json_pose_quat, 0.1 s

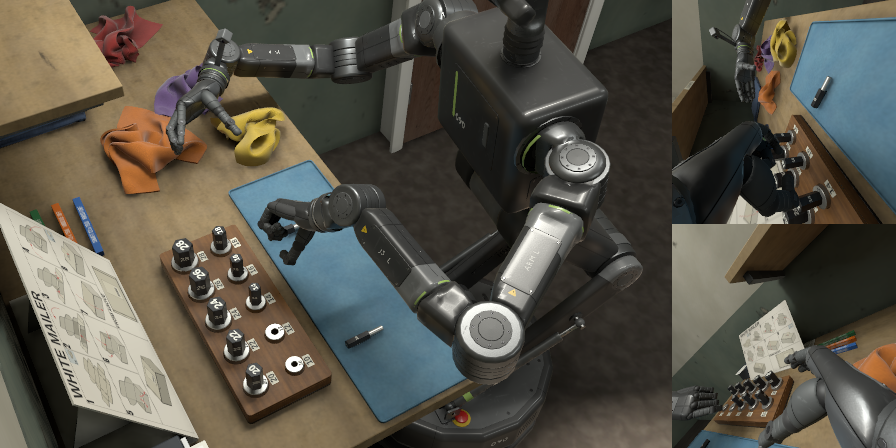R 521 -257 146, -5 97 -22, 99 9 14, 96, tips 15 -12 123, 21 106 124, 4 106 125, -13 107 122, -28 104 102. L 488 34 114, 59 8 -80, -11 99 2, 18, tips 17 -24 106, 17 -71 108, 6 -43 74, -10 -40 66, -22 -39 59. Base. Camera 752 881 1227, -27 -59 -76, -92 38 3
{"right": {"position": [0.521, -0.257, 0.146], "rotation": [0.420, -0.496, -0.606, -0.459], "gripper": 0.096, "thumb": [0.015, -0.012, 0.123], "index": [0.021, 0.106, 0.124], "middle": [0.004, 0.106, 0.125], "ring": [-0.013, 0.107, 0.122], "little": [-0.028, 0.104, 0.102]}, "left": {"position": [0.488, 0.034, 0.114], "rotation": [0.315, -0.047, 0.948, 0.029], "gripper": 0.018, "thumb": [0.017, -0.024, 0.106], "index": [0.017, -0.071, 0.108], "middle": [0.006, -0.043, 0.074], "ring": [-0.010, -0.040, 0.066], "little": [-0.022, -0.039, 0.059]}, "base": [0.000, 0.000, 0.000]}

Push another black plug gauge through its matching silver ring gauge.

{"left": {"position": [0.476, 0.008, 0.103], "rotation": [0.199, -0.049, 0.979, 0.020], "gripper": 0.019, "thumb": [0.017, -0.024, 0.107], "index": [0.017, -0.071, 0.107], "little": [-0.021, -0.039, 0.059]}}
